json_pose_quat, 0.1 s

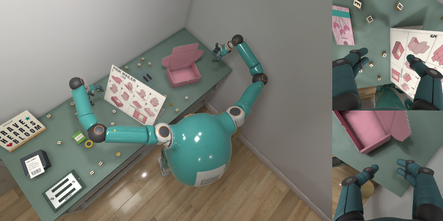R 595 -340 1014, 23 27 -94, 91 -41 11, 40, tips 0 -29 145, 12 28 147, -12 28 146. L 449 548 988, 12 -26 -96, 57 -77 29, 87, tips 0 52 146, 12 -51 147, -12 -52 146. Base. Camera -193 411 2133, 36 -22 -91, -27 -95 12
{"right": {"position": [0.595, -0.340, 1.014], "rotation": [0.049, -0.821, -0.543, -0.172], "gripper": 0.040, "thumb": [0.000, -0.029, 0.145], "index": [0.012, 0.028, 0.147], "middle": [-0.012, 0.028, 0.146]}, "left": {"position": [0.449, 0.548, 0.988], "rotation": [0.147, 0.940, 0.307, 0.018], "gripper": 0.087, "thumb": [0.000, 0.052, 0.146], "index": [0.012, -0.051, 0.147], "middle": [-0.012, -0.052, 0.146]}, "base": [0.000, 0.000, 0.000]}

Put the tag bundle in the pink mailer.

{"right": {"gripper": 0.041, "index": [0.012, 0.028, 0.146], "middle": [-0.012, 0.028, 0.147]}, "left": {"position": [0.435, 0.583, 0.952], "rotation": [0.097, 0.949, 0.297, 0.038], "thumb": [0.000, 0.053, 0.146]}}
